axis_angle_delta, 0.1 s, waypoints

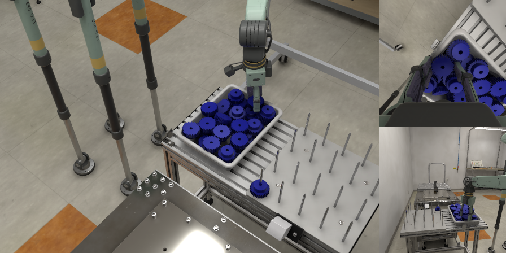R 605 -64 70, 8 4 -100, 41 -91 0, 51. Base. Camera 834 -974 1016, -30 59 -75, 91 40 -4

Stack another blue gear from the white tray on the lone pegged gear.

position: 0.0 0.0 0.1; rotation: 0.58 0.81 0.02 0.4; gripper: 1.7
base: -0.1 0.0 0.0
